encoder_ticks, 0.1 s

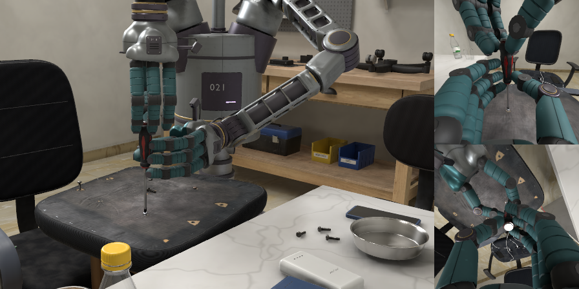R joints 6 55 7 72 -32 56 7, 832 -233 207, 1 -1 -100, 99 16 0, 22, tips 0 -21 231, 37 8 232, 0 29 235, -37 19 234. L joints 32 104 41 88 119 43 -136, 828 -236 114, 75 -66 -1, -66 -75 0, 18, tips 0 26 232, 37 -27 234, 0 -21 235, -37 -14 234. Torso joints 175. Camera 2074 -178 461, -97 8 -25, 8 100 1
2120,2675,2130,2868,1678,2686,2133,22,0,-21,231,37,8,232,0,29,235,-37,19,234,2411,3229,2511,3051,3398,2542,503,18,0,26,232,37,-27,234,0,-21,235,-37,-14,234,175

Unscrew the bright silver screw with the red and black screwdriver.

2161,2672,2190,2885,1631,2691,1861,7,0,-13,228,37,8,232,0,20,232,-37,13,232,2408,3229,2511,3049,3397,2538,505,3,0,21,230,37,-24,234,0,-19,235,-37,-12,234,175
